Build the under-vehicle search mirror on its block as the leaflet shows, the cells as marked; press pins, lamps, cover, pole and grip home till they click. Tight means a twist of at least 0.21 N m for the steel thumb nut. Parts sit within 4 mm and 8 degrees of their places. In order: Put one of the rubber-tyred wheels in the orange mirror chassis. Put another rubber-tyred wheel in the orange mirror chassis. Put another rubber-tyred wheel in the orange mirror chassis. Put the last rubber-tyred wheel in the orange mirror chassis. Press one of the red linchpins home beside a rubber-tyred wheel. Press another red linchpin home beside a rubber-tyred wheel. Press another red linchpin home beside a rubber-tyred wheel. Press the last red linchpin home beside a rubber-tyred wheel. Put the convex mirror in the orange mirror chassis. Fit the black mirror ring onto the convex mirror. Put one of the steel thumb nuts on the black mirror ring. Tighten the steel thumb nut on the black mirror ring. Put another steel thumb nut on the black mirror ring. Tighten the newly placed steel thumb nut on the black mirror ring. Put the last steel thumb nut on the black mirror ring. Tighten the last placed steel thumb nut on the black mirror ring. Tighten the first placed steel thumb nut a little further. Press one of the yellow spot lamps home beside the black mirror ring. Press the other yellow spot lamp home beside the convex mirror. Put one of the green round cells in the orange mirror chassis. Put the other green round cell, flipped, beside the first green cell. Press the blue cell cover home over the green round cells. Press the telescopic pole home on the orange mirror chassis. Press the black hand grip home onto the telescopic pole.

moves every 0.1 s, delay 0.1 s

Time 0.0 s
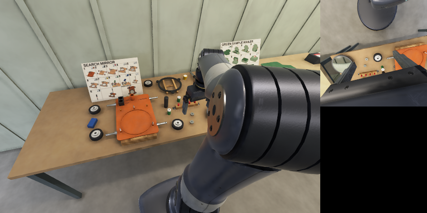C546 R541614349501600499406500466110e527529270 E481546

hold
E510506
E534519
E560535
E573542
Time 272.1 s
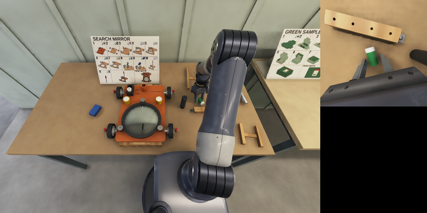C557 R563680373514596476415500448042e548560331 E500557

R499500500474500485500
R499500500480500488500
R499500500486500492500
R499501499493500496500
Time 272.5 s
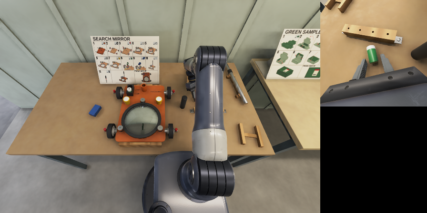C557 R563679374534575444414500448042e542579343 E500557

R500501499497500499460
R500500499499500500460
R500501499500500501460
R500500499501500501467
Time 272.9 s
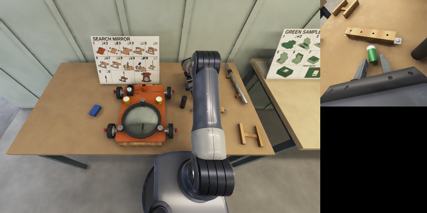C557 R563679374537570439414500448033e541584345 E500557

hold
R500501500500500500500
hold
hold
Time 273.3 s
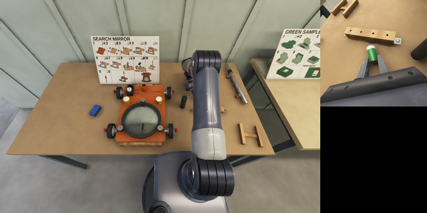C557 R563679374536570439414500448025e541583345 E500557

hold
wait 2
R500485500501500499500
R498468501502500498500
R492453506506501494500
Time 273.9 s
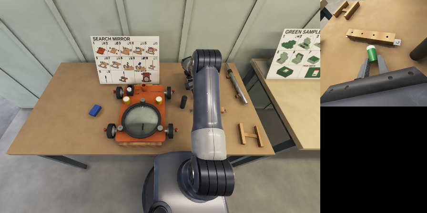C557 R563675374537570440414501448025e541582344 E500557

R484447512511501489500
R473449519519501485500
R464456524525502482500
R457465525530503483500
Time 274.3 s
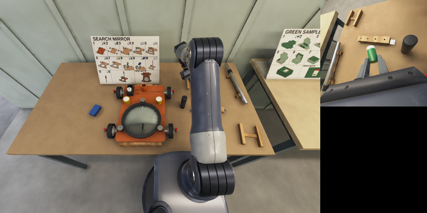C557 R554653381549575455416527453025e534567336 E500557

R451473526533503486500
R446479524534502491500
R442484522535502495500
R439488518535502499500
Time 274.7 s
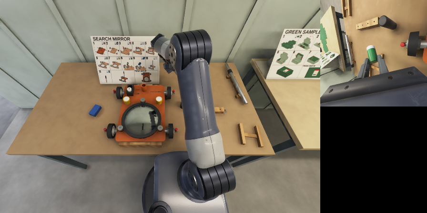C557 R531642392562578492422559478025e520557327 E500557

R437491514533502503500
R436494509531501508500
R434497505529500511500
R433499500527500514500
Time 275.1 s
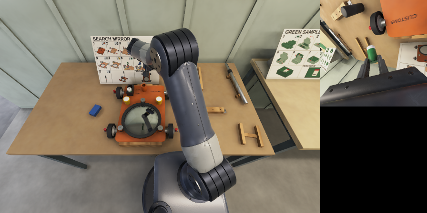C557 R503638397556577529418556510025e508552317 E500557

R433501496524500516500
R434504491522499518500
R437507487519499519500
R442510484515498519500
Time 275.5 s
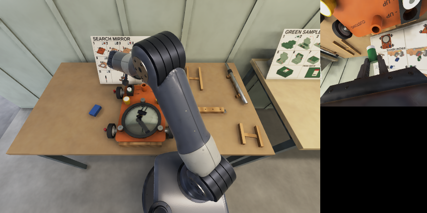C557 R474639394537574556407528524025e500550309 E500557

R450513483511498517500
R465516486508498512500
R479516491504499508500
R491510496
